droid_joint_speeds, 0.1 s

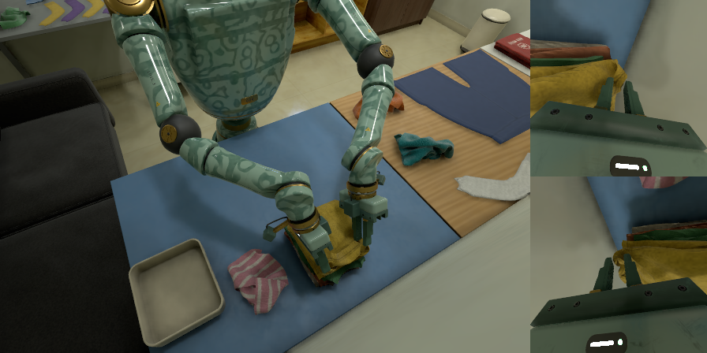R joints 61 6 -57 55 45 -66 -24, 684 -60 116, 61 13 -78, -79 11 -60, 20. L joints 73 14 -86 59 59 -55 -13, 677 68 115, 61 -16 -78, 79 9 60, 20. Torso joints 382. Base. Camera 774 -272 746, -49 27 -83, 45 89 2

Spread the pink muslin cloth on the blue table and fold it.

[0.06, -0.08, -0.04, -0.26, -0.20, 0.31, -0.05, 0.82, -0.04, -0.08, -0.02, -0.17, -0.42, 0.29, 0.07, 0.82, 0.000, 0.000, 0.000, 0.00]
